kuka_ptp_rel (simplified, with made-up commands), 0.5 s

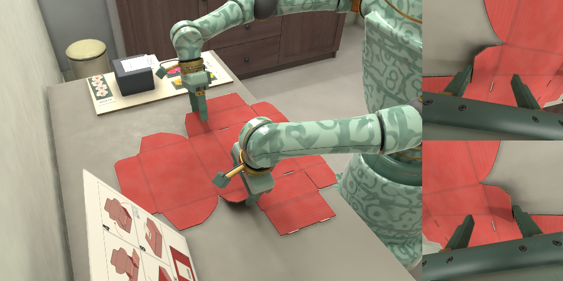R joints 104 20 -90 46 -99 94 -5, 698 -148 54, 0 37 -93, 0 -93 -37, 70. L joints 108 19 -102 44 -87 89 -5, 699 148 52, 0 -37 -93, 1 -93 37, 70. Torso joints 176. Base. Camera 965 678 703, -26 -71 -66, -93 36 -3

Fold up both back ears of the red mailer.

R: PTP_REL {A1 0.17, A2 -1.53, A3 3.23, A4 -0.04, A5 2.88, A6 -0.54, A7 1.44}
R: GRIP(48.8)
L: PTP_REL {A1 0.21, A2 -1.14, A3 3.42, A4 0.33, A5 2.72, A6 -0.61, A7 1.66}
L: GRIP(48.7)
